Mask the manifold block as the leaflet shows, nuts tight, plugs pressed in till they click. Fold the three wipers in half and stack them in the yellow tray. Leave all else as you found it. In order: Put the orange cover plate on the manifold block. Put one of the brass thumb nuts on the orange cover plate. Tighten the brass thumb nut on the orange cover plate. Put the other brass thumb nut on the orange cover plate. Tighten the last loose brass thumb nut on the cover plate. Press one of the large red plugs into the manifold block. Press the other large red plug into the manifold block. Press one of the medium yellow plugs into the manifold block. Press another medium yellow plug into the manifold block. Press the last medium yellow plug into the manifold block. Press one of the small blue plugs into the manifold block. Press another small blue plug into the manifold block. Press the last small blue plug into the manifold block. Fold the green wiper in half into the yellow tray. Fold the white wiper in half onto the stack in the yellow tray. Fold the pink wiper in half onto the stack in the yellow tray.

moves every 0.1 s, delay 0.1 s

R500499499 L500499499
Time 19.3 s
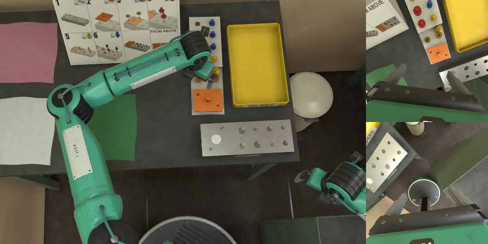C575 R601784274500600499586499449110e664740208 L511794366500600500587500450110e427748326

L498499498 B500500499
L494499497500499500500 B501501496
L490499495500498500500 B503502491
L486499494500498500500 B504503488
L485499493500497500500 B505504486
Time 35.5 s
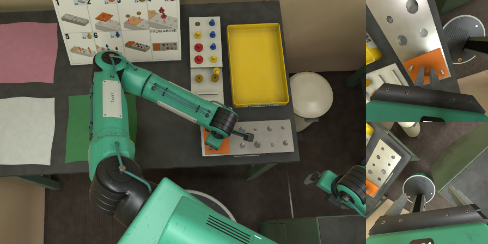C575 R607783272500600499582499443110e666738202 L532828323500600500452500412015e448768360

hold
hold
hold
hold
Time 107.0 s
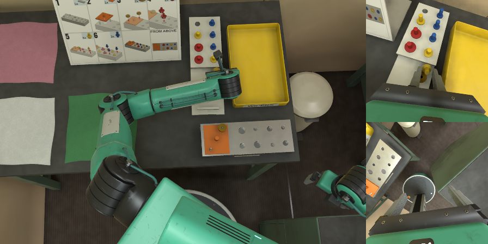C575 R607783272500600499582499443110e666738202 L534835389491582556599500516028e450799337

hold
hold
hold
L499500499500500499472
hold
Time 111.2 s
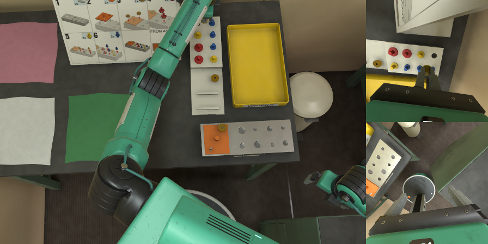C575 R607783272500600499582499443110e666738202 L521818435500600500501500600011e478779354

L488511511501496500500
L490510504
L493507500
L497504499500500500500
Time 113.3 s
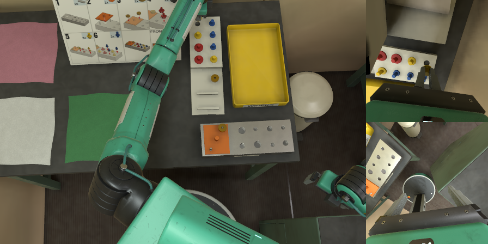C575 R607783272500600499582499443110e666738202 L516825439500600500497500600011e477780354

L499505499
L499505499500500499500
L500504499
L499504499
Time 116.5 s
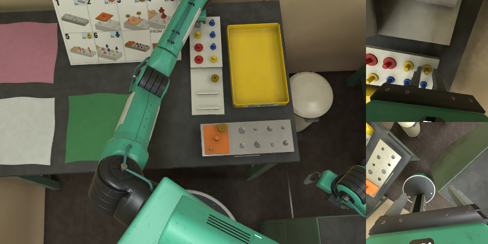C575 R607783272500600499582499443110e666738202 L516833439500600500497500600028e477780353

L499485498
L499485499
L499488499
L499492499
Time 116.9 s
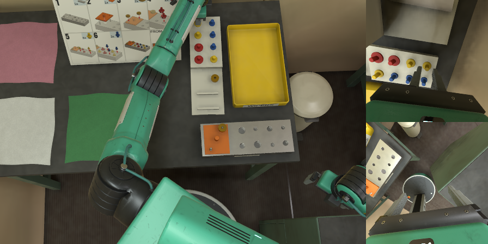C575 R607783272500600499582499443110e666738202 L516827439500600500497500600028e477780354

hold
hold
hold
L502498494500501500515
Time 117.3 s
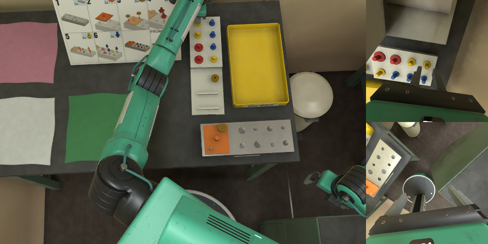C575 R607783272500600499582499443110e666738202 L516826439500600500497500600028e476780354

L505497489500503500500
L508495482500506500500
L511493475499509500500
L514492469499511500500
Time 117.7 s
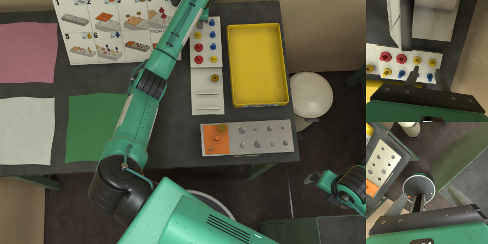C575 R607783272500600499582499443110e666738202 L520824431500600500506500600043e475785351

L517491466500512500500
L516493464500513500500
L513494464500514500500
L509497469499516500500
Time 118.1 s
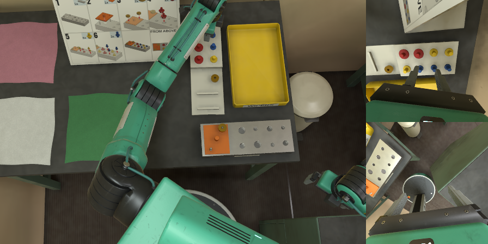C575 R607783272500600499582499443110e666738202 L527821416500600500525500597043e473793344

L506499475499518500500e492506495
L504500476499519500500
L503501475500519500500
L503501475500518499500
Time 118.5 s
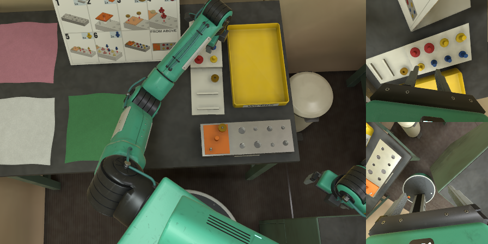C575 R607783272500600499582499443110e666738202 L529822405499600500552500586043e469796341

L503500475499518499500
L503500475499519500500e484499502
L503501474500519500500e477492508
L503501475500519500500e475488510
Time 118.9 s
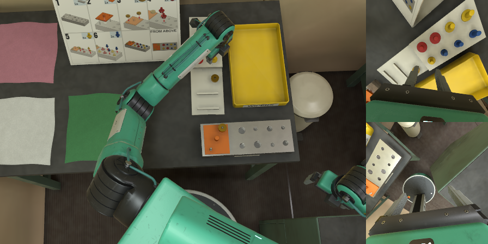C575 R607783272500600499582499443110e666738202 L531822394500600500574500567043e461797341

L503501475499519500500e478487511
L502503478499518500500e482487510
L502507482500517499500e485489508
L502515488500514499500e491496503
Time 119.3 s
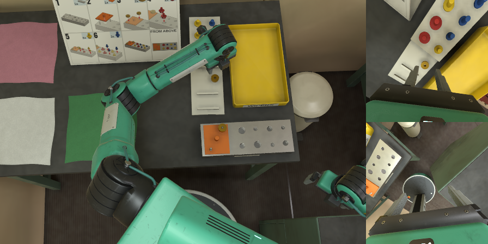C575 R607783272500600499582499443110e666738202 L533824385500600500590500544043e452792345

L500522493499510500500e496503497
L500520496499506500500e499503496
L500513498500503499500
L499505499
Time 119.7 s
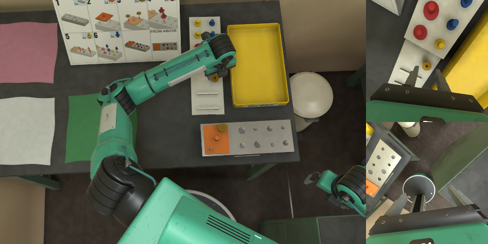C575 R607783272500600499582499443110e666738202 L533833383500600499594500534043e450793344

L499501499500501500500
hold
hold
L499501500
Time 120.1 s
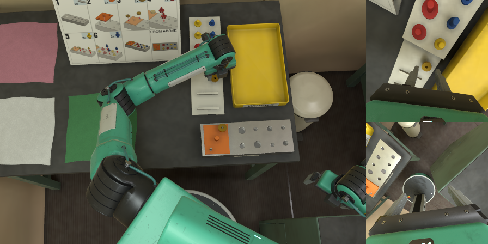C575 R607783272500600499582499443110e666738202 L533833383500600499594500533043e450793344

L498503500
L498506499
L498508500501499500500
L499509500
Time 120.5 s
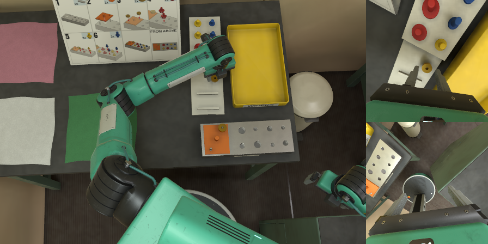C575 R607783272500600499582499443110e666738202 L532836383500600500594500534043e450793343

L499509500
L499507499
L500504499
hold
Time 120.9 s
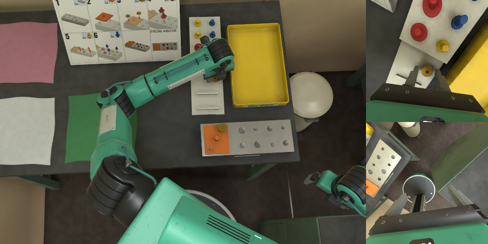C575 R607783272500600499582499443110e666738202 L532839383500600500594500534043e450794342

hold
hold
L499499499500500500460
L499499499500500500460
L499499499500500500469
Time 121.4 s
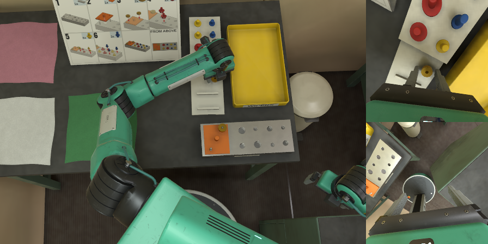C575 R607783272500600499582499443110e666738202 L532839383500600500594500534027e450794342

hold
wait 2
L500495500
L499489500
L499480499500501499500
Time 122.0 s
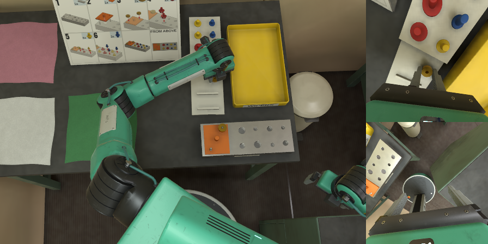C575 R607783272500600499582499443110e666738202 L532838383500600500594500534027e450794342

L499473499
L499467499
L499463496e499485514
L498466487500502500500e492478517
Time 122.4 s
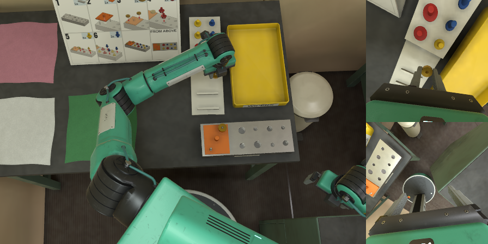C575 R607783272500600499582499443110e666738202 L532826383501600500594499533027e449790346

L497473477500504500500e487476516
L496484468500505500500e485479512
L496492462499506500500e485482510
L497497460499506500500e488486507
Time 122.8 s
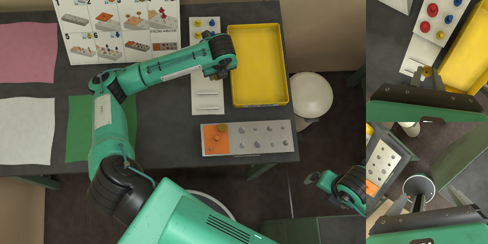C575 R607783272500600499582499443110e666738202 L531816372500600501596499528027e442780352

L496498460499505500500e493495501
L496498460499505500500e496502497
L497498460500506500500e497499500
L497497460500506500500e498494503
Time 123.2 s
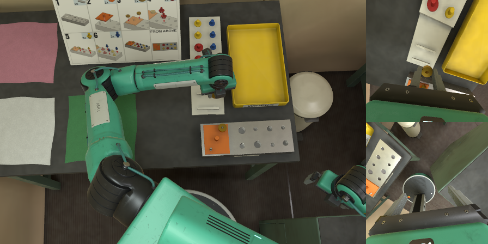C575 R607783272500600499582499443110e666738202 L530815355500600500598500519027e439779352

L496497460499506500500e500498501
L496497461499506500500e502500501
L496498461500506500500e504496504
L496497461500506500500e506498503
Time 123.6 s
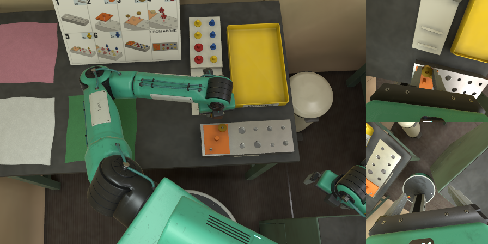C575 R607784272500600499582499443110e666738202 L529815338500600500599500510027e439777353

L496497461500506500500e509503501
L497498461500506500500e511499504
L497500463499506500500e513499504
L497509472499504500500e508505499
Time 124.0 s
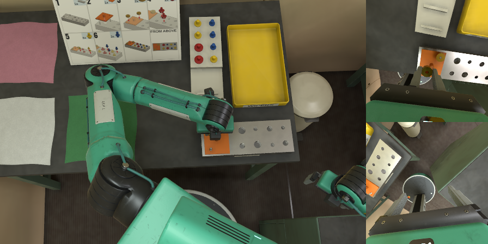C575 R607783272500600499582499443110e666738202 L527814321501600501600499501027e444777354

L498517482e503510494
L499516490
L499512496
L499506498
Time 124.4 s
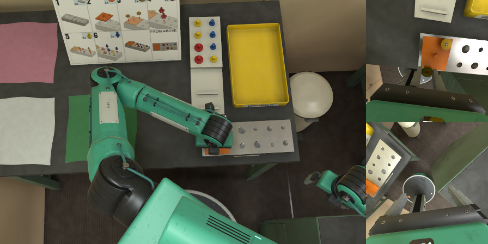C575 R607783272500600499582499443110e666738202 L527820314500600500600500499027e444781352

hold
hold
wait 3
L499500500
L500501500
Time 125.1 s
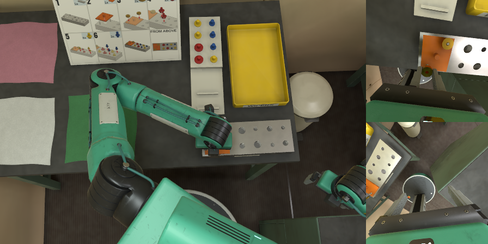C575 R607783272500600499582499443110e666738202 L527822314500600500600500499027e444781351

L500502499
L500502498
L499503499
L499503500
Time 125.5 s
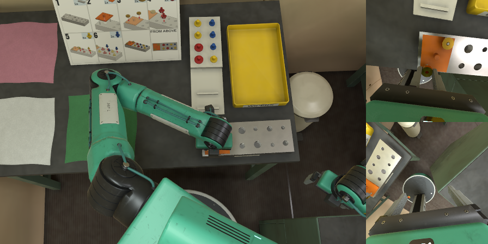C575 R607783272500600499582499443110e666738202 L527823314500600500600500499027e444782351

L499502500
L499502499
L499503499
L500503500
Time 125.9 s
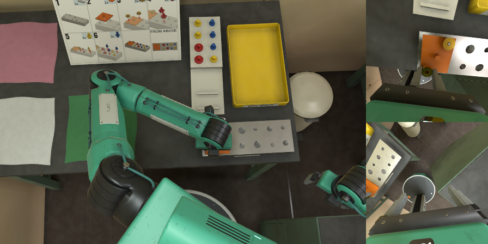C575 R607783272500600499582499443110e666738202 L527824314500600500600500499027e443782351

L499498499
L499496499
hold
hold
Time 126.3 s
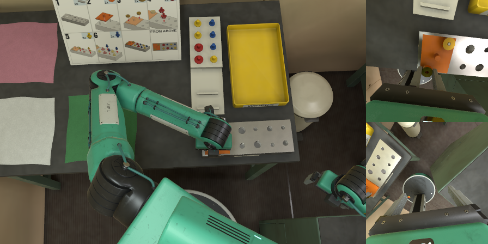C575 R607783272500600499582499443110e666738202 L527824314500600500600500499027e443782351

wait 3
L499500499
L499501499
L499502499
L499502499500503500500
L499501499500513500500
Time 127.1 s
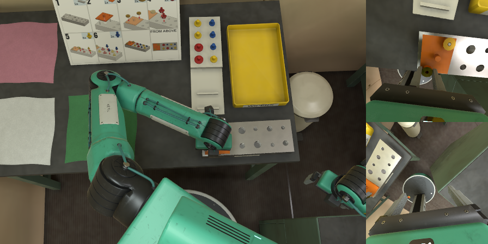C575 R607783272500600499582499443110e666738202 L527825314500600500600500497027e443782351

L500500499500525500500
L500501499500536500500
L499501499500542500500
L499501499500544500500
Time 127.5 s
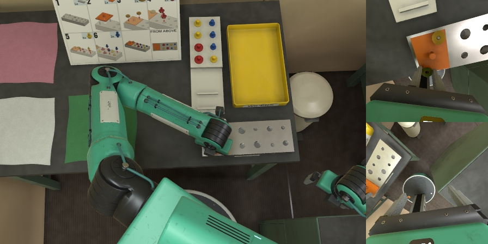C575 R607783272500600499582499443110e666738202 L527826314500600500586500449027e444778354

L499501499500545500500
L499501499500545500500
L499501499500545500500
L499501499500545500500
